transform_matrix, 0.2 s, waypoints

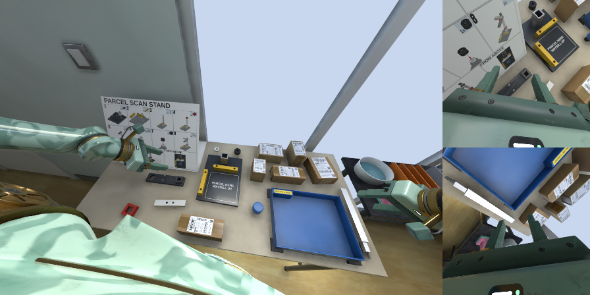R 453 -321 154, 34 26 -91, 24 91 34, 47. L 346 364 139, 50 -36 -79, -63 -78 -4, 68. Base. Head 22 49. Camera 130 30 593, 60 25 -76, 38 -92 0
right matrix: -0.912 0.235 0.335 0.453 0.328 0.909 0.256 -0.321 -0.245 0.343 -0.907 0.154; gripper: 0.047
left matrix: 0.599 -0.628 0.497 0.346 -0.515 -0.777 -0.361 0.364 0.613 -0.040 -0.789 0.139; gripper: 0.068
base: 0.000 0.000 0.000
head: 0.391 0.864

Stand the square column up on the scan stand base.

right matrix: -0.914 0.100 0.394 0.462 0.196 0.957 0.213 -0.331 -0.356 0.272 -0.894 0.130; gripper: 0.043
left matrix: 0.599 -0.628 0.497 0.346 -0.516 -0.777 -0.361 0.364 0.613 -0.040 -0.789 0.139
head: 0.389 0.862
